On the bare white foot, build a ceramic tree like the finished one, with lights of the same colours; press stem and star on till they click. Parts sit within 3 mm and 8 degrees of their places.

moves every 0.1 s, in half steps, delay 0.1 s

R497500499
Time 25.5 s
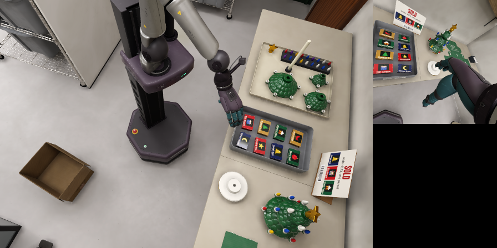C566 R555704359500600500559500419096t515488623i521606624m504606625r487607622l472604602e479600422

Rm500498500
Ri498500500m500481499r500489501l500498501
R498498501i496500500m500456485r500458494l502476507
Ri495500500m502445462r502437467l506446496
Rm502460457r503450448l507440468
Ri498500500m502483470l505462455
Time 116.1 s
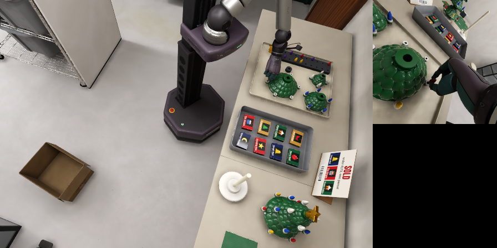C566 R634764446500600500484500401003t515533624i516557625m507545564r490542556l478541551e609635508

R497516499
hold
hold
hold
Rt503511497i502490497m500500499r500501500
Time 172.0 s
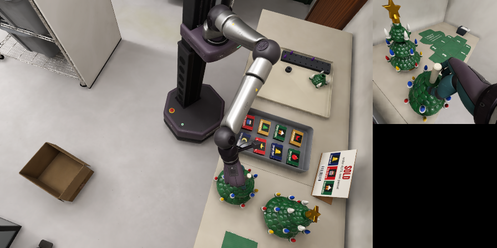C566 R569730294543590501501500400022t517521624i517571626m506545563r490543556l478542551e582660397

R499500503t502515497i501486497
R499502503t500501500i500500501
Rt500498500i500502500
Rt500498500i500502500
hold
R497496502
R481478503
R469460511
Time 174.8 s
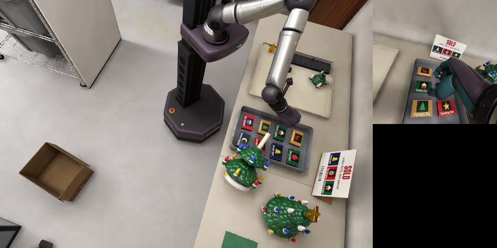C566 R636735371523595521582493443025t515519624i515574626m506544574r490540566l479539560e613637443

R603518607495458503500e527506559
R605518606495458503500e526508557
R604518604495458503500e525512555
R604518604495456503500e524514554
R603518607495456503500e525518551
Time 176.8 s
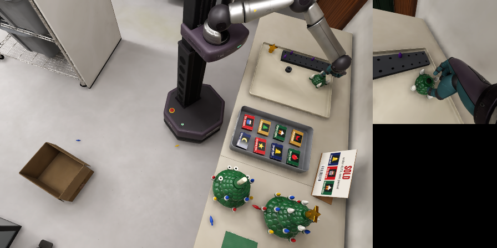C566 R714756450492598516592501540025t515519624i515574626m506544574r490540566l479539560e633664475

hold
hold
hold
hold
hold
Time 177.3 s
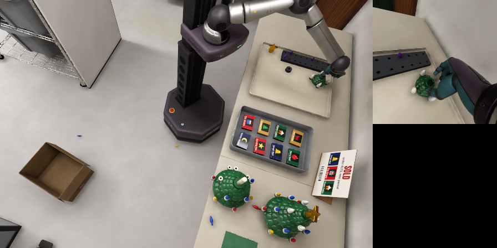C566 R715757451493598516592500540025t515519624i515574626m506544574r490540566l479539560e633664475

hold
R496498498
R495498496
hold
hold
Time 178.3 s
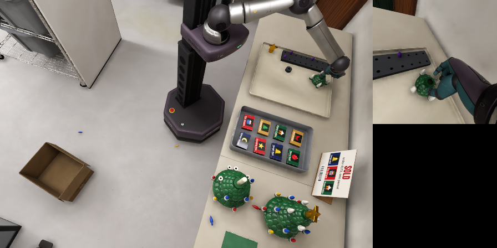C566 R714757450493598516592500540025t515519624i515574626m506544574r490540566l479539560e633664474

R495512503t500505500i500494500
R493524507
R493528507i500493500
R495520503t499504500i500493500
Ri500498499
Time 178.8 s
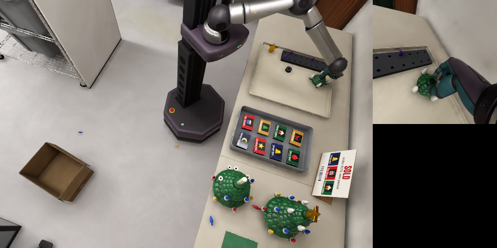C566 R714761451493598516592500540017t515524624i515567626m506544574r490540566l479539560e633666474

Rt500501500
Rt500505499i501492498l500500499
Rt501511497i502485496m500500497r500500497l500500498
Rt502517495i503480494l501500497
Rt502518495m500500497r500500497
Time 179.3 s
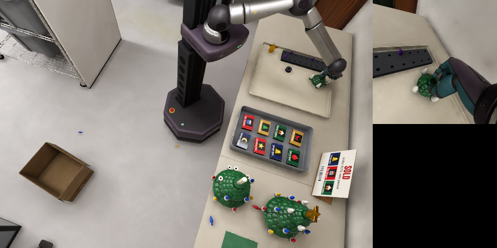C566 R714762451493598516592500540014t515525624i516564625m506544572r490540564l479539558e633666474

Rm500500497r500500497l501501497
R497496502m500500497r500500497
R497484502t501512497i501488497m500500497r500500497l500500498
R496468501t500508498i500492498m500500497r500500497l500500498
R491446494i501492498m500500497l500500498
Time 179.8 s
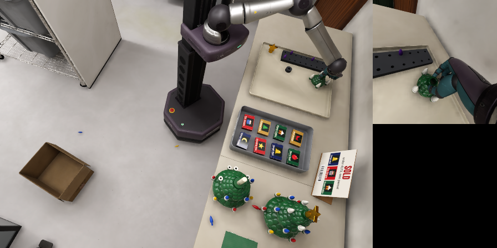C566 R714760451493598516592500540014t515525624i515565625m507544567r491540559l479539554e633665475

R482430483m500500497r499501498l500501498
R459424457500504500500t501510498i502490498m500500497
R437426431500508500500t501512498i501488497m500501498r500501499l500501499
R416436412500514500500t502514497i502486496r500501499l500501499
R407444401500520500500t501516496i502484495m500501499
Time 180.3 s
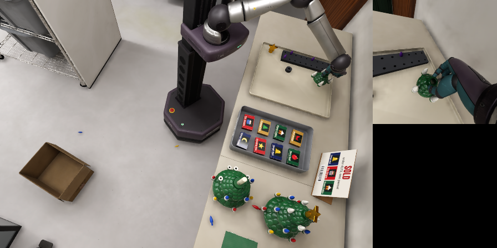C566 R706747442494598516593500537014t515525624i515565625m507545563r490541557l479541552e629653473

R402450397500526500500t502517495i503483494r500501499l500501499e472444480
R401452396500530500500t501519494i503481493r500501499e474450479
R400454394500532500500
R400454394500532500500r499501499
R400456394500532500500i503482494
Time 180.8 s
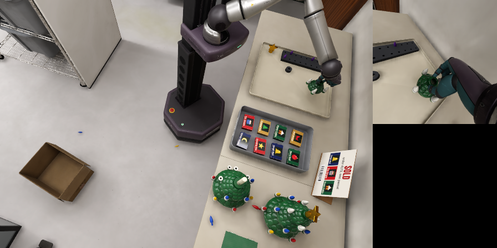C566 R686737420497598517599500517014t515526624i515564625m507545562r490542556l478542551e623642469

R398456395500532500500
R398456395500532500500
R398456395501532502500
R400456394499532503500e478478464
R401456395498534501500e480484463
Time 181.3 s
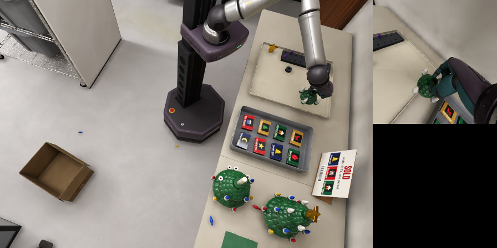C566 R666729398501598518600500494014t515526624i515564625m507545562r490543556l478542551e617635461

R401456395500532500500
R401456395500532500500
R400456394500532500500
R398458395500532500500
R398456395500534500500
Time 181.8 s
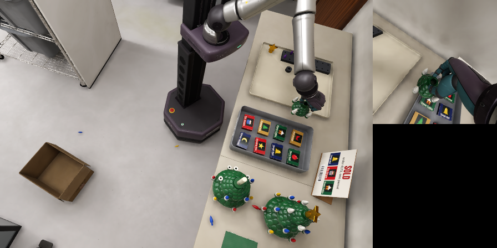C566 R647720377505598517596500471014t515526624i515564625m507545562r490543556l478542551e612632452

R400456394500534500500
R400454394498534501500
R401456395498532501500e480508441
R399456397500532500500e479512440
R399456397500532500500
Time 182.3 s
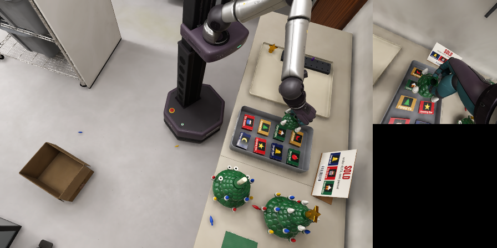C566 R627712355509598515586500450014t515526624i515564625m507545562r490543556l478542551e607632440

R398456395500532500500
R398456395500532500500
R400456394500534500500
R401456395500534500500
R402456397497532499500
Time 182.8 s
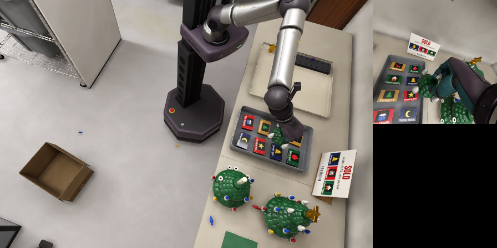C566 R607703333512598513572501431014t515526624i515564625m507545562r490543556l478542551e600635426

R399458397497532499500
R399458397497532499500
R399458397500532500500
R401458395500532500500
R402460397500528500500
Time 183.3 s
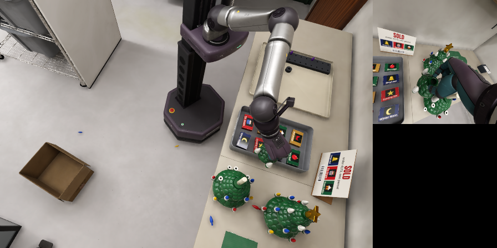C566 R587695311514598510555501416014t515526624i515564625m507545562r490543556l478542551e589641411

R406468404497522499500
R415478413497516499500
R432492430499510498500
R449506450500506500500
R471512471500504500500
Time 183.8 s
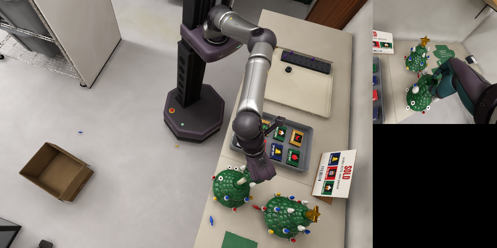C566 R571691293515598508545501411014t515526624i515564625m507545562r490543556l478542551e571650397

R487510487t503519495
R496504498
hold
hold
hold
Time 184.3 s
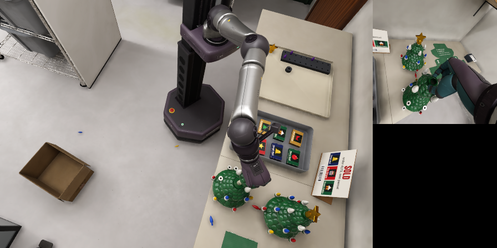C566 R569693291515598508544500410014t516526624i515564625m507545562r490543556l478542551e568652395

hold
R501498504
R502498506
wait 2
R501498504t501519494
hold
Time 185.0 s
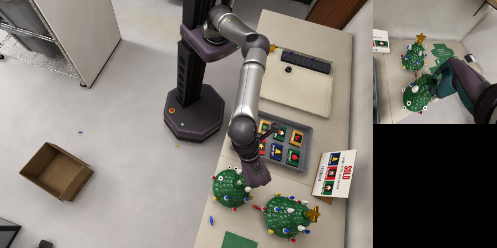C566 R570693292515598508544500410014t516526624i515564625m507545562r490543556l478542551e569652396

hold
R491496504500506500500
R481496503499510498500
R473496503499516498500
R472498505500516500500
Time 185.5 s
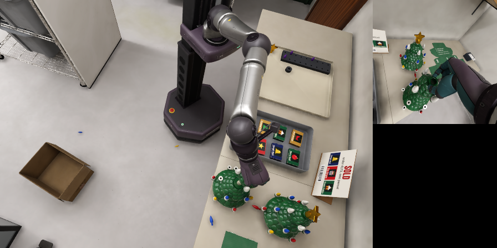C566 R567693292516598507540500408014t516526624i515564625m507545562r490543556l478542551e570651396

R479498505500512500500
hold
hold
hold
hold
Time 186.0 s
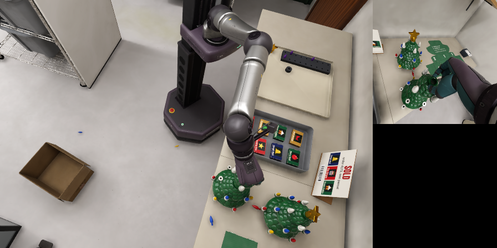C566 R565693292517598506535500406014t516526624i515564625m507545562r490543556l478542551e571651397

R500498500
R501502497
R501508497
R499510498
R500512500
R499512503
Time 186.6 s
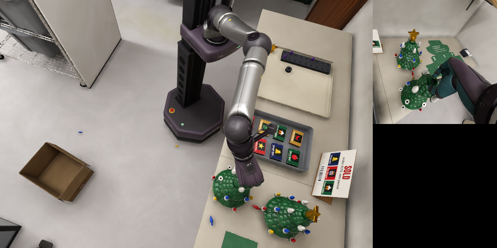C566 R565694291517598506535500406014t516526624i515564625m507545562r490543556l478542551e570652396

R499512503
R501510504t500519495
R499510503
R499510503
R499510503
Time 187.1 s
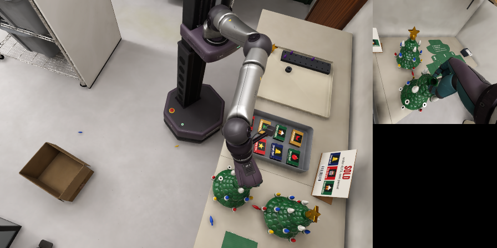C566 R565697291517598506535500406014t515526624i515564625m507545562r490543556l478542551e571653396

R499506503
hold
hold
hold
R499518503
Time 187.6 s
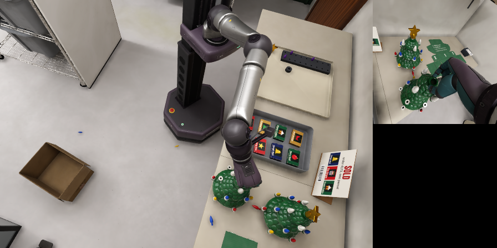C566 R565699291517598506535500406014t515526624i515564625m507545562r490543556l478542551e571653396

R501540504
R502564503
R502574503
R501570504
R501556504498502501500
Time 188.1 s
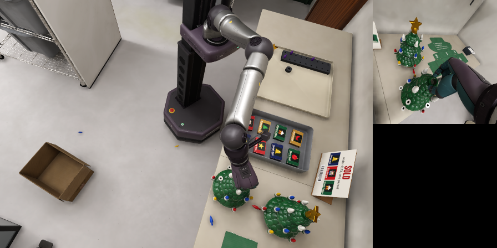C566 R565711291517598506535500406014t515526624i515564625m507545562r490543556l478542551e574656395

R499534503
hold
hold
R499500503t502520494
hold
hold
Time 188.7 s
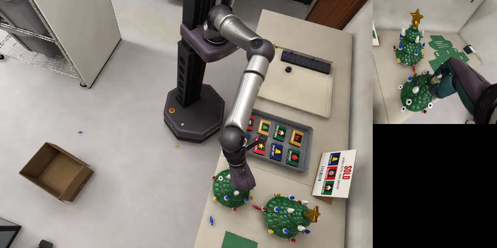C566 R565715291516598505534499406014t515526624i515564625m507545562r490543556l478542551e575658395

R499502503t501510498i501491498
Rt500499500i500499500
Rt500498500i500502500
Rt500496500i500504500
R499502503t500490500i500512500m500500502r500499502l500499501
R499496503t500490500i500512500m500499506r500498506l501497503
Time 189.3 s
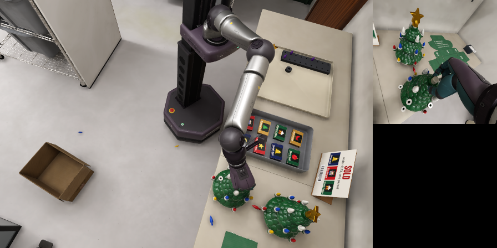C566 R565716291516599506534500406022t515520624i515570626m507545563r490542556l478542551e575658395

R499480503t500495500i500508500r500499504l500499504
R499462503m500500506r500500503l500499503
R499440503t500501500m500500506r500499505l501499505
R499432503r500499505
R499446503l501500504
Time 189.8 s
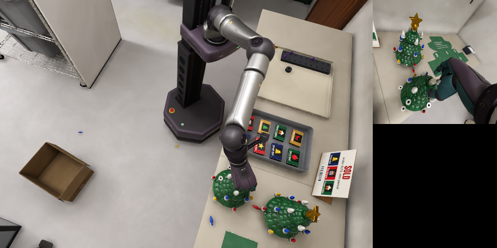C566 R565708291516598506535499406031t515515624i515578626m507544573r490540564l479539558e574655396

R498468504m500499501r500500502
hold
hold
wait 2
Rt500497501i501504501m499500505
Rt500489501i503513501m498504522
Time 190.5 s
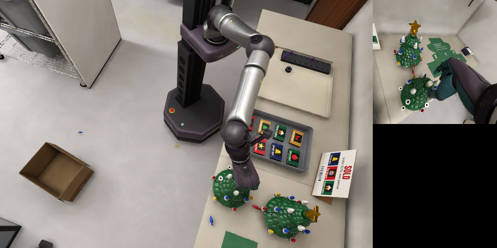C566 R565704291516598506534500406030t515515624i515578626m507543574r490540566l479539560e574654396

Rt500480501i505522500m498525543
Rt500477499i504519499m500549543
Rt500483497i502514497m501557526
Ri504506498m501536507
Rm501518500
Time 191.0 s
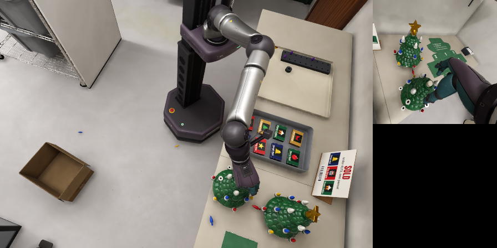C566 R565704291516598506534500406095t515489623i520603625m505596626r490540566l479539560e574654396

Rt500499500
hold
hold
hold
R507486522500498500500t500505501i501496500m500494500
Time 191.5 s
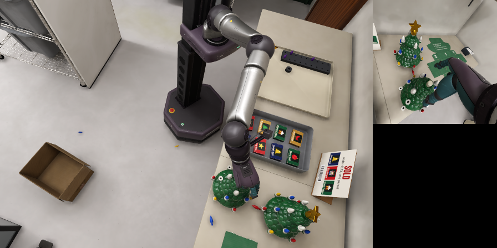C566 R565704291516598506534500406096t515488623i523602625m506606625r490540566l479539560e574654396

R517476544500496500500t500512501i501490500m500488500
R531478578497492499500t500513501m500488500
R542494609496486501500t500513500i500495498m500488500
R551510630493476500500t500512500i500493499m500488500
R552520639491466501500t500513500i500489500m500488500e568436587
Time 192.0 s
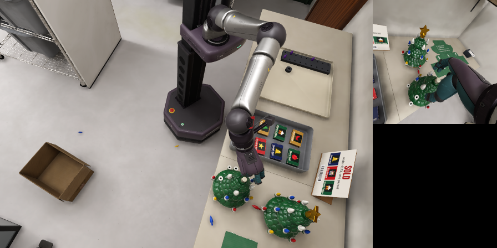C566 R571702306516599504541497409068t515506624i524590625m506588625r490540566l479539560e585643407

R553526640491458501500t500513500i500488500m500488500
R551530641488454501500t500511500i500488500m500488500
R552530641488452501500t500509500i500489500m500490500
R552532641487450499500t500502500i500495500m500495500
R553530640487450499500t500502500i500496500m500497500
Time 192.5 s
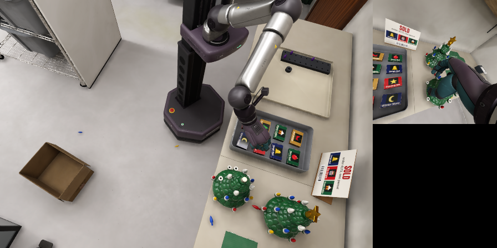C566 R582708335515599501567490426036t515521624i524572626m506571625r490540566l479539560e593631424

R552532638487450499500t500499500i500499500m500499500
R552530639488450501500t501512498i499493499m500494499r500500499l500500499e510462565
R550530640488450501500t500503500i500499500m500499500r501500500l500499500
R550530640488450501500t501512497i499494498m500494498r500500499l500500499
R549530638487450499500t500496501i500502501m500503501r500500501l500500501
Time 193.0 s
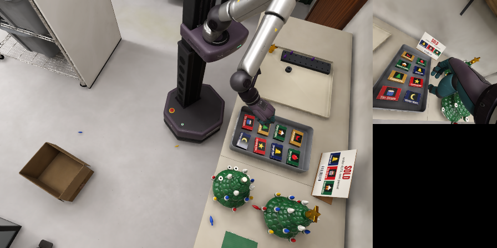C566 R593715363516599497588485454025t515528623i523567625m506567625r490540566l479539559e595622439

R551532637487450499500i500502501m500503501
R551532637487450499500e498474562
R552532639487450499500e498476562
R549530638487450499500e496478563
R549530638487450499500r500500499e492478560
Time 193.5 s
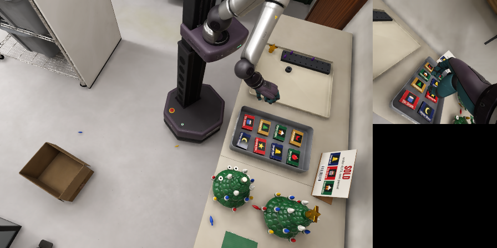C566 R604721390518598493598481489031t515524625i523569626m506570625r490540567l478539560e594616452

R549532638487452499500e491480559
R549532638487452499500e491482559
R549532638487452499500e493484558
R547530637486450500500e493486558
R547530637487450499500e493488558
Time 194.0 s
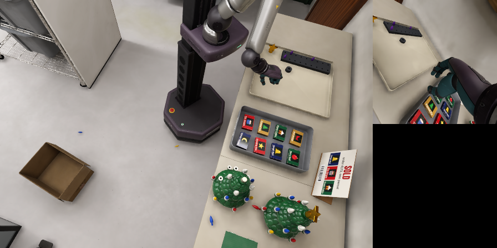C566 R615728418521597490595482525031t515523625i523569626m506570625r490540566l478539560e592612464

R547530637487450499500e495492557
R548530636487452499500e497496557
R548530636487452499500
R548530636487452499500
R548530636487450499500
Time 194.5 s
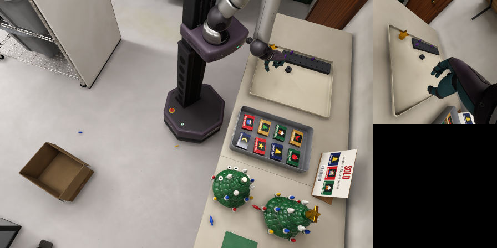C566 R626734446525596488581486557031t515523625i523569626m506570625r490540566l478539560e591611476

R547532637487450499500e505508564
R547532637487452499500e507512568
R548532636487452499500e510516568
R548530636487452499500e506516566
R548530636487452499500e507520565
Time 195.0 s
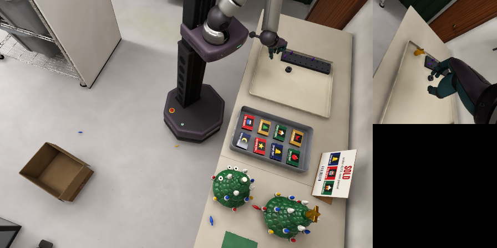C566 R636741474529595488556493582031t515523625i523569626m506570625r490540566l478539560e593614489

R548532636487456499500e510524565
R547536635490460499500e513528566
R546540630493468500500e519536567
R543546621494478499500
R532548591497486499500
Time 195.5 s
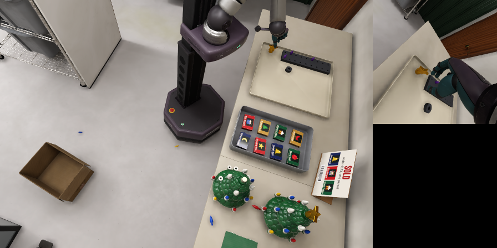C566 R647749501532594489533500595031t515523625i523569626m506570625r490540566l478539560e595620502

R519548560
R507534529
R502518511
hold
hold
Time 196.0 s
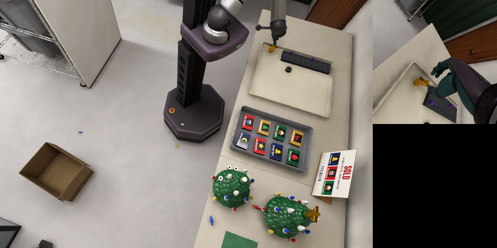C566 R649756509532594490530500595031t515523625i523569626m506570625r490540566l478539560e599625508

hold
hold
hold
hold
R497500495
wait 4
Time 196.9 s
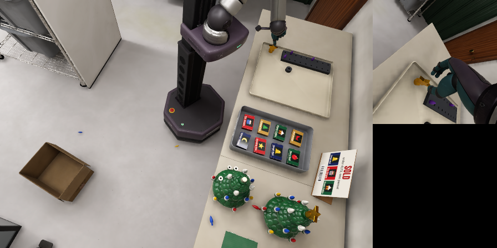C566 R649756508532594490530500595031t515523625i523569626m506570625r490540566l478539560e600626507

R498524497500504500500t500506500i500493500m500495500
R498546494500506500500
R498558494500506500500t500506500i500493500m500494500
R498550497t500505500i500493500m500494500
R499534498t500504500i500493500m500494500e521536520
R497518499t499505500i500493500m500494500e510522515
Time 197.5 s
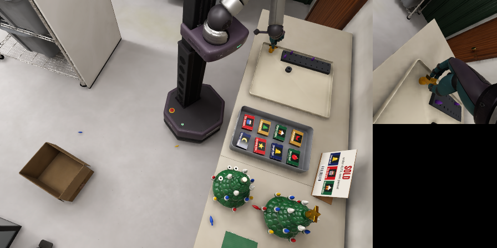C566 R649764508532594489533500595015t516531625i524559626m506562626r490540566l478539560e606634511

R497508499t499505500i500492499m500494500e505512511
Rt500501500i500498499m500494500e502504503
Rt501507498i499494498m500497498l501500499
Rt502519493i498490496m500493495r500501498l501500497
Rt503528488i497485494m499489493r500500497
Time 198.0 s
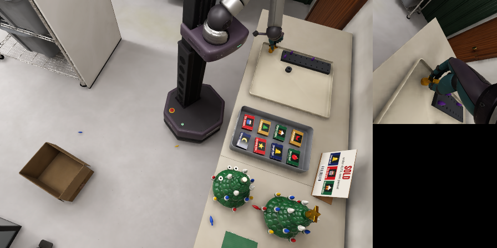C566 R649766508532594489533500595008t515533625i524555626m506557626r490540566l479539560e606635512

R498496497t504529487i496484493m499488493r500500497l501500497
R498474497t504528488r500500497l501500497
R494448492r500500497
R483428461499504498500r500500497l500500498
R470422426500506500500m499488494r500500497l500500498
